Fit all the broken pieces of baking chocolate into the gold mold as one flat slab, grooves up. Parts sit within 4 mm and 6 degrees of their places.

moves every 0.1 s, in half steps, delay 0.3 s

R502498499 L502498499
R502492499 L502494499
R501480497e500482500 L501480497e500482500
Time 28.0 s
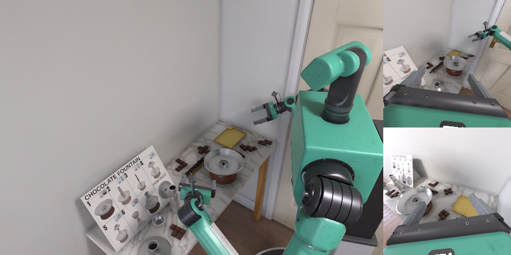C536 R571727583408538506505497600110e663733500 L494710449512529595598512484110e547739341

R502462496e499464498 L502462496e500464500
R503450498e500454500 L503450498e497454499
R503448498e502456503 L503450498e496456500
R502452499e502458503 L501452497e496458500
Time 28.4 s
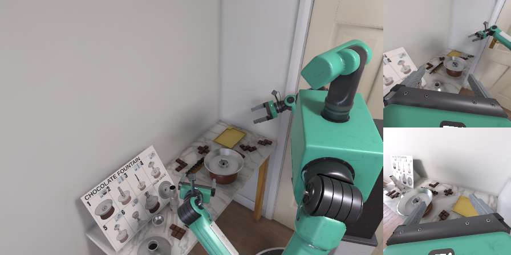C536 R571724583408538506505497600110e663732500 L494707449512529595598512484110e547737341

R502458499e500460500 L501458497e498460501
R501462497e499460498 L502464499e503460501
R501474497e497464495 L502474499e507464500
hold
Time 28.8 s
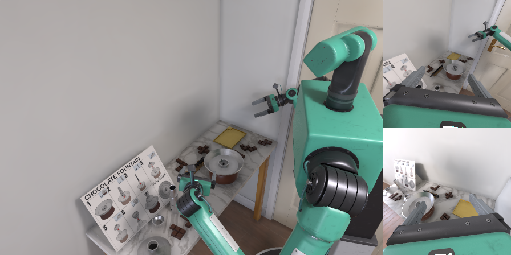C536 R571714583408538506505497600110e663722500 L494697449512529595598512483110e546728341

hold
hold
hold
hold
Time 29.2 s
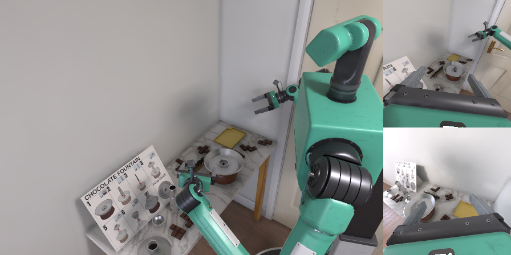C536 R571710583408538506505497600110e663715500 L494693449512529595598512483110e547721341

B501501503
B504503514
R501496497 B509507531
B514512547
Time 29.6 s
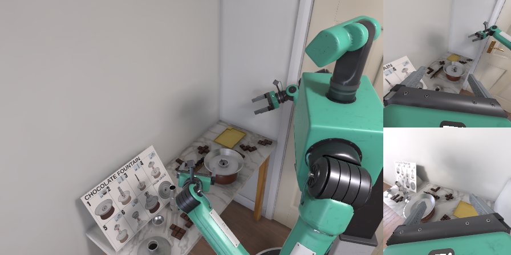C536 R571710583408538506505497600110e663716500 L494693449512529595598512484110e547721341

B517515558
B518516563
B517515561
B514513552
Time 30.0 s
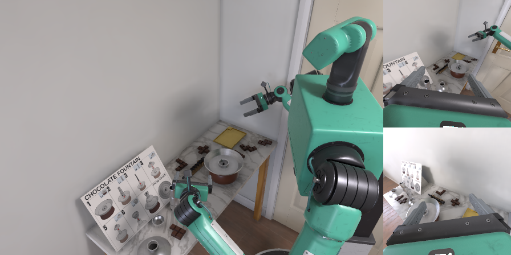C536 R550710575408538496495498600110e652716502 L487692434502529596599512494110e550721334

B510510539
B506505521
hold
hold
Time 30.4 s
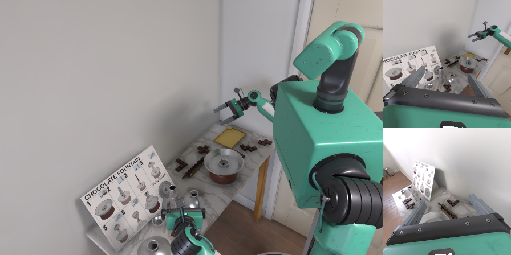C536 R517709557410538481478497598110e629716503 L478693408486529595599512511110e559721319

hold
hold
hold
hold
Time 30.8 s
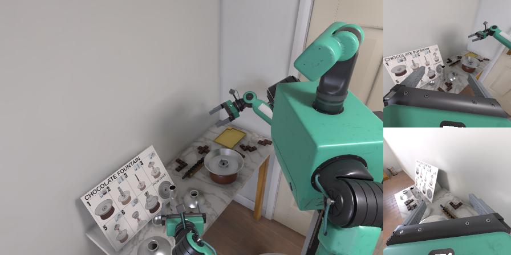C536 R513710555410538479476498597110e625716502 L479692405484529594598512513110e561721317

hold
hold
R502508476513498499460
R500520449529496497460
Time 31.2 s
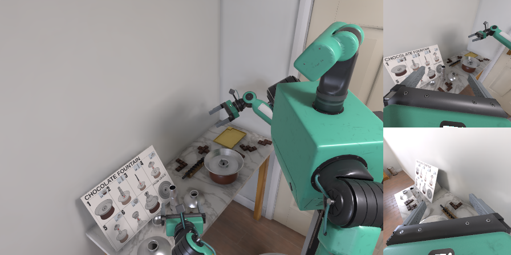C536 R513709555410538479476497597110e625716502 L478693404484529594598512513110e561721317

R499532422544492495460
R498538406554488494465
R499542399557484490500
R497544400556482488500
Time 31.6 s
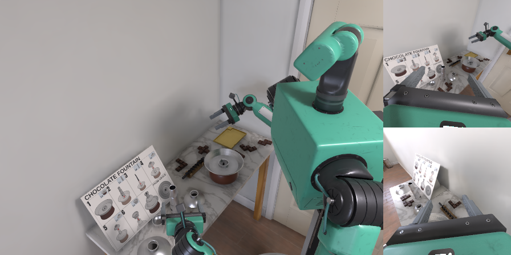C536 R512714546412544484473480594062e628716494 L478693405484529594598512513110e561721317

R493546400555482487500
R491546401552480486500
R487544403551476484500
R485546407552474481500
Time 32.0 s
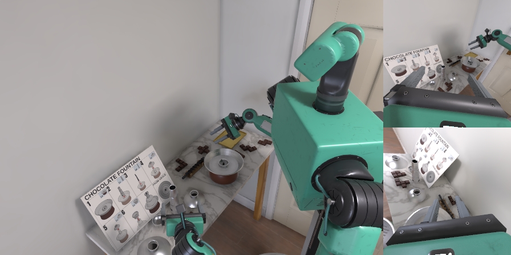C536 R511723527416554493461449577041e632715482 L478693404484529594598512513110e561721317

R480546410551474480500e496500473
R476546412547472477500e491506492
R474548416544470477500e480514514
R469548419543468475500e462524511
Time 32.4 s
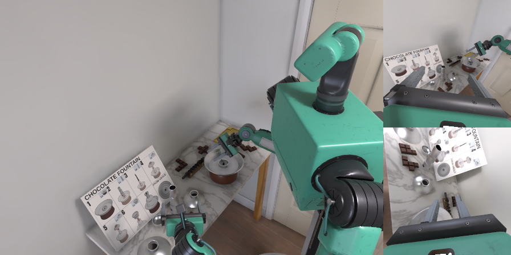C536 R508733506424565503443431545041e633714467 L478693404484529594598512513110e561721317

R462550423540464474500e444532503
R456548424538464473500e429536497
R449548425537462472500
R446550427534460471500
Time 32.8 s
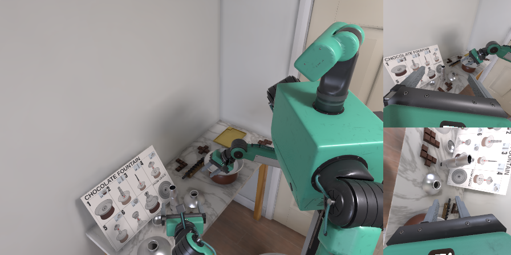C536 R499744485437576511423436501041e626719466 L478693404484529594598512513110e561721317

R442550432530458471500
R438550434527456470500
R433550437523454468500
R428550440521454469500
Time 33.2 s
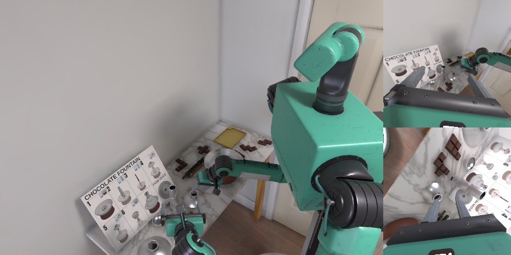C536 R489754471448584516417455468041e612725467 L478693404484529594598512513110e561721317

R424550440517452469500e371510513
R425550442513452471500e372500510
R435548452509458476500
R451546464505468481500
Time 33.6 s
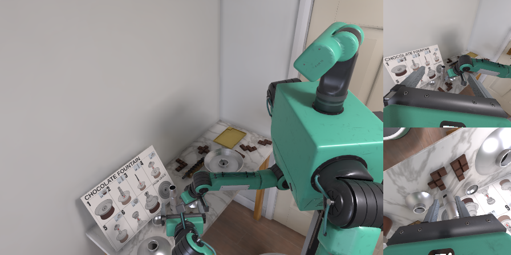C536 R473766458463591517426483435041e587730469 L478693404484529594598512513110e561721317

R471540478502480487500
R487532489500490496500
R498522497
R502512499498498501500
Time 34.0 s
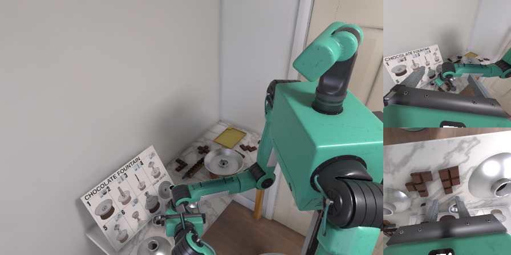C536 R460776449475596516446500416041e564729470 L478693404484529594598512513110e561721317

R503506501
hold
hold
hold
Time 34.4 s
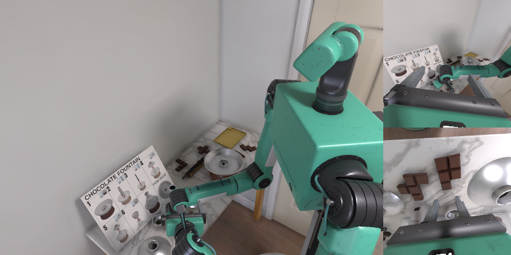C536 R459781448476596515448500414041e561729470 L478693404484529594598512513110e561721317

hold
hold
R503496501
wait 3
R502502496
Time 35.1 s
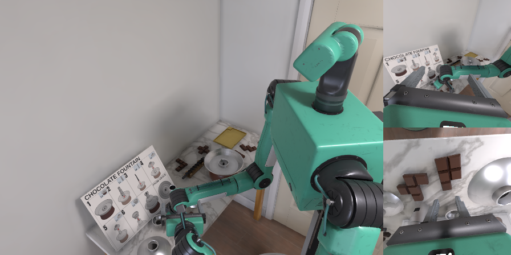C536 R459781448476596515448500414041e561729470 L478693404484529594598512513110e561721317

R502506492
R500512493
R501518497
R503518501
R503514501
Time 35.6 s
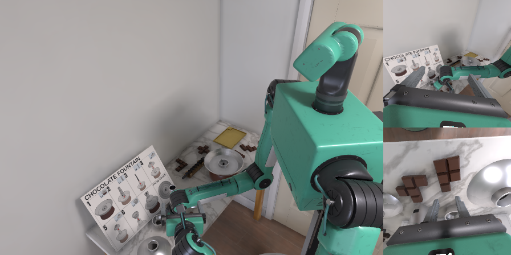C536 R459782447476596515448500414041e561729469 L478693404484529594598512513110e561721317

R501508502
R501504502
hold
hold
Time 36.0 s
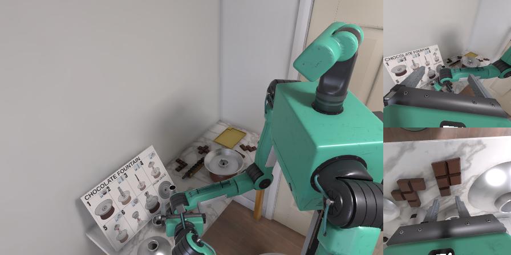C536 R459786446476596515448500414041e561729469 L478693404484529594598512513110e561721317

R503498501500500500478
hold
hold
hold
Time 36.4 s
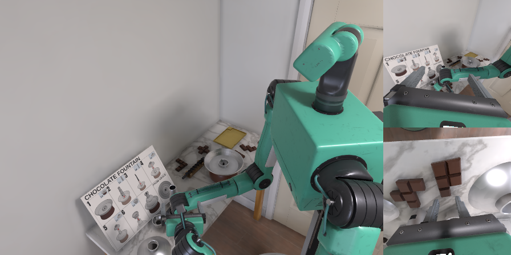C536 R459786447476596515448500414041e561729469 L478693404484529594598512513110e561721317

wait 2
R503470501
R506444499500500500522
R519446489
R534468483
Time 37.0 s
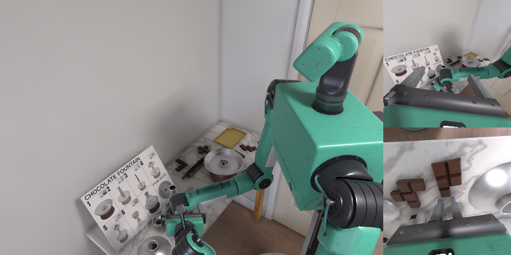C536 R459786447476596515448500414019e561729469 L478693404484529594598512513110e561721317

R529498486
R515520494
R505522497
R502514499
